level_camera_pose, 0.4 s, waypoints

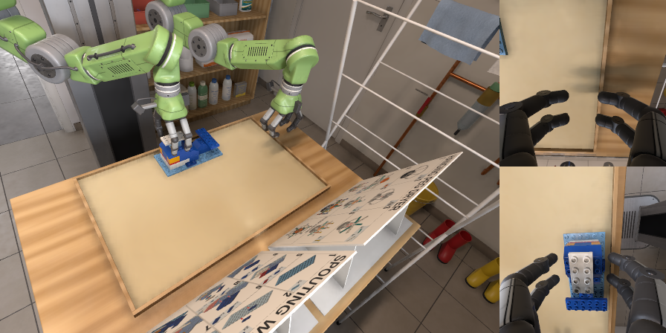R -144 514 572, 4 100 -6, -58 7 81, 75, tips 19 -45 147, 18 46 146, -18 46 146, -18 -46 146. L 171 517 672, 0 100 0, 78 0 62, 37, tips 18 27 130, 18 -26 131, -18 -26 130, -18 26 130. Base. Camera 1448, 11 71 69, 99 -15 0
R464628393504600494442507581075t500500500i500500500m500500500r500500500 L543629418500600500578500562037t500500500i500500500m500500500r500500500 B500500500

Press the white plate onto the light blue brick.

R464626393504600494442507581076t499499500i500499500r500501500
